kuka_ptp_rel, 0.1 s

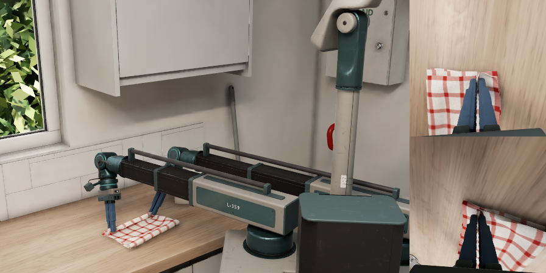R joints -56 192 210 18 -72 -99, 476 599 940, -8 41 -91, -47 -82 -33, 3. L joints 58 131 147 -14 -107 -93, 325 715 935, -36 -13 -93, 48 82 -30, 3. Torso joints 668. Camera -1239 206 1742, 95 11 -28, 11 -99 0

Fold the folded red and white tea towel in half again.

R: PTP_REL {A1 -0.02, A2 0.9, A3 0.9, A4 -0.04, A5 -0.02, A6 0.04}
R: GRIP(0.0)
L: PTP_REL {A1 -0.02, A2 1.2, A3 1.1, A4 0.03, A5 0.01, A6 0.01}
L: GRIP(0.2)
